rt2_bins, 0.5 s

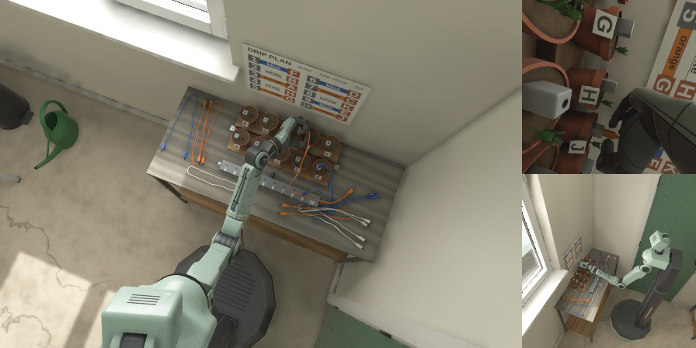R 774 -123 138, 36 -84 -40, 93 37 6, 12, tips 22 34 128, 23 77 130, 8 52 86, -13 48 77. Base. Camera 231 -148 1519, 22 10 -97, 38 -92 0

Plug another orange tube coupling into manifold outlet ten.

0 120 148 146 128 128 128 227 128 128 128 128 128 128 128 128 129 128 128 128 128 128 128
